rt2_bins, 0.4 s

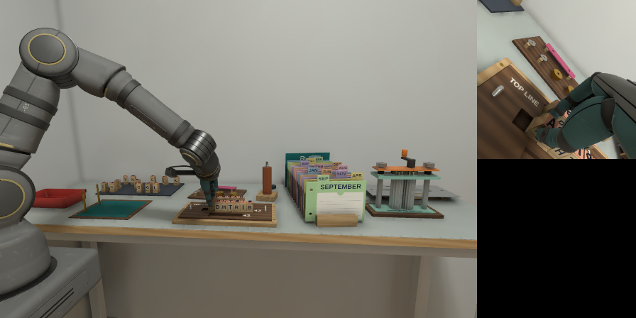R 371 -311 47, 16 -1 -99, 99 -3 16, 6, tips 14 26 105, 13 52 106, 5 37 54. Base. Camera -308 -474 292, 98 12 -18, 12 -99 -2

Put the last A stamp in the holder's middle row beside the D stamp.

0 132 127 123 128 155 128 255 128 128 128 128 128 128 128 128 128 128 128 128
